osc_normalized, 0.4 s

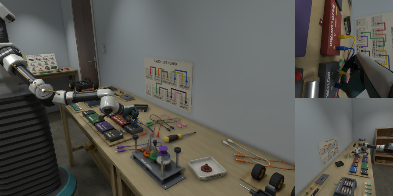R 552 -635 50, 52 -44 -74, 69 72 6, 0, tips 17 36 106, 19 55 108, 7 45 62, -10 43 56, -22 42 51. Base. Camera 26 -1530 533, 53 79 -31, 82 -56 -3

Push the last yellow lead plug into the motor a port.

[-0.035, 0.016, 0.006, -0.058, -0.056, 0.007, 0.99, 0.000, 0.000, 0.000, 0.000, 0.000, 0.000, 0.000, 0.000, 0.000, 0.000, 0.000, 0.000, 0.000, 0.000, 0.000, 0.000, 0.000, 0.000]
